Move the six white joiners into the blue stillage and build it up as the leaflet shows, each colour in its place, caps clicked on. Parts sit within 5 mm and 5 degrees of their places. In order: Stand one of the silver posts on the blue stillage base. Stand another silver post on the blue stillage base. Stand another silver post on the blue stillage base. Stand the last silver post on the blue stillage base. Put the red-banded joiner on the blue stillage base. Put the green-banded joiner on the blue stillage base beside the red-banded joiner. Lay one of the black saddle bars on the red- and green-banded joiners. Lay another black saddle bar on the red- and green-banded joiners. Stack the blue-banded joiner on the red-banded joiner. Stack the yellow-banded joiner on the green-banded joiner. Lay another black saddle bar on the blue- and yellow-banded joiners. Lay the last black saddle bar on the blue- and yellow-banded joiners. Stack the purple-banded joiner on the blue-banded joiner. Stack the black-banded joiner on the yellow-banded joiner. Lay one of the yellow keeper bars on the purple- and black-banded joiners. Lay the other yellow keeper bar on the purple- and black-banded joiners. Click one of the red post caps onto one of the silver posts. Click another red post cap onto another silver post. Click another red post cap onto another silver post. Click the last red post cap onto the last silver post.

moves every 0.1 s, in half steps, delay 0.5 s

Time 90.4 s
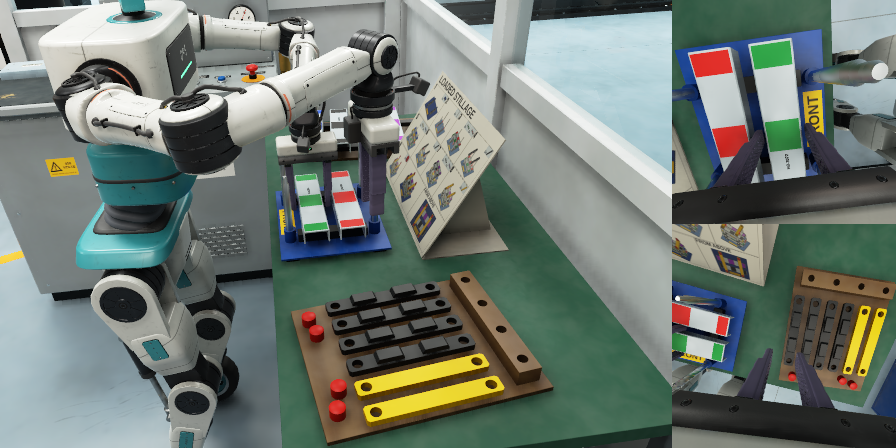C533 R515629460500600500524500403038e458571411 L483669529500600506401500486068e477591599

R512586487 L529472589499504501500
R509580486 L527476596499504501500
R509560489 L526474598
R505542493 L520474597500502500500
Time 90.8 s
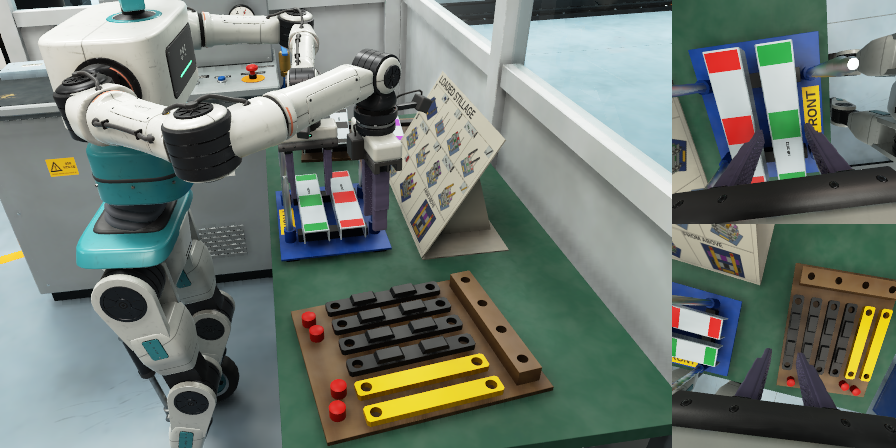C533 R516638458499600500524500403041e458574411 L484660531500600506401501486068e477585602

R503524495 L516474599500504500500
R500510497 L513476598500504500500
R500502500500502500500 L509474597
L504474598500502500500e437484562
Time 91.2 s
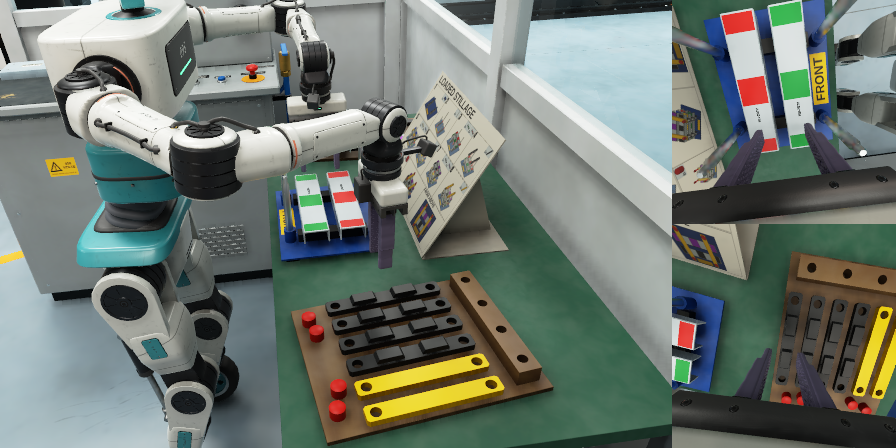C533 R518656455499600500524500403041e459581411 L490653550500600504401500489068e471581619

L501476601499504501500
L499474600
L494474599500502500500
L490476597500504500500
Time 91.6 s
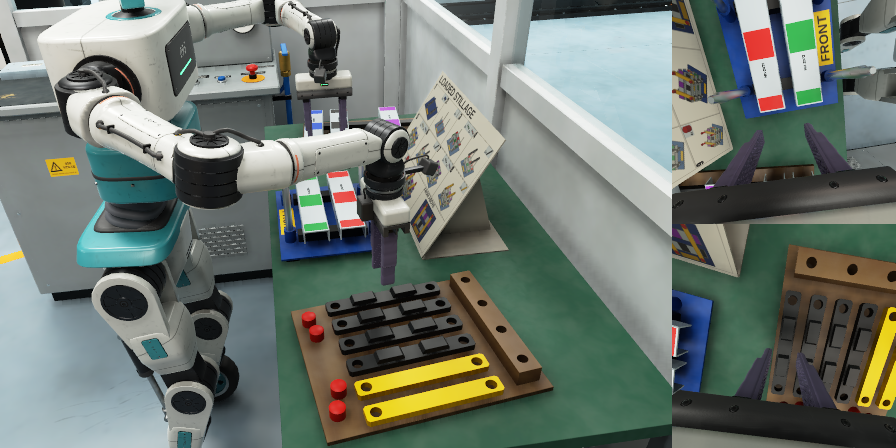C533 R519663454499600500524500403041e459583411 L494647571500600504400500491068e460579636

L487474597
L483474598500502500500
L480474598500502500500
L476474596500504500500
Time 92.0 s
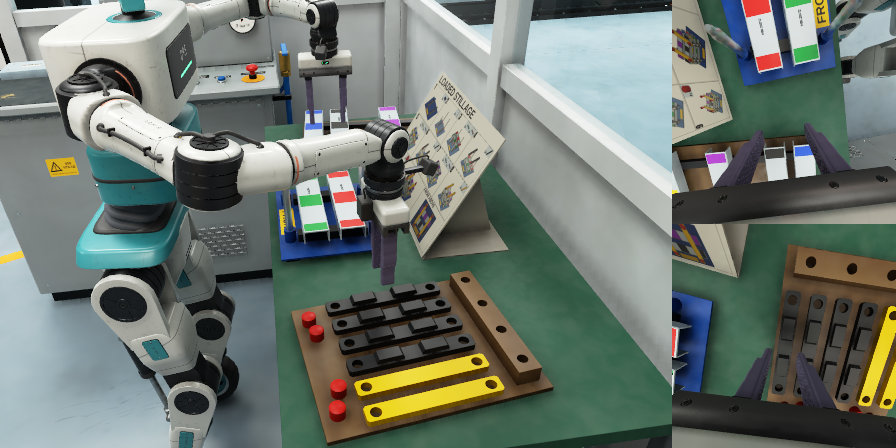C533 R519663454499600500524500403041e459584411 L494642593500600502400500493068e445577649

L475476589
L476480578499502501500
L480484558
L483490542
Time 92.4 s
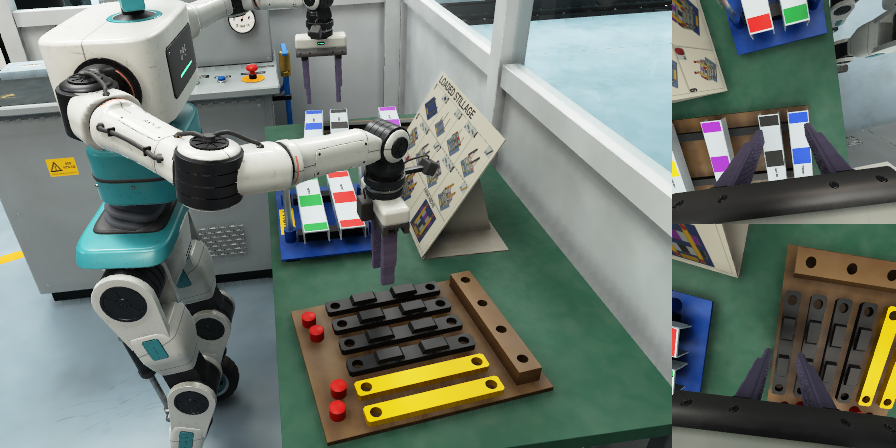C533 R519663454499600500524500403041e459584411 L491636614500600501400500496068e430577657

L491494526
L497496511
hold
hold
